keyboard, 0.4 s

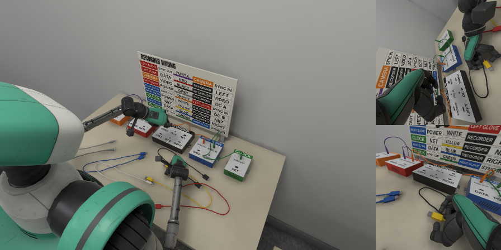R -105 920 623, -46 87 18, 36 0 93, 14, tips 17 26 106, 18 67 106, 7 43 74, -10 40 66, -21 39 60. L -133 733 734, 4 88 48, -99 -1 11, 9, tips 18 -30 106, 18 -65 108, 6 -43 74, -10 -40 66, -21 -39 60. Base. Camera 917, -1 70 71, 100 1 0

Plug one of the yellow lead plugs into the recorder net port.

R> d1 x3 thumb 0 4 0 index 0 -4 0
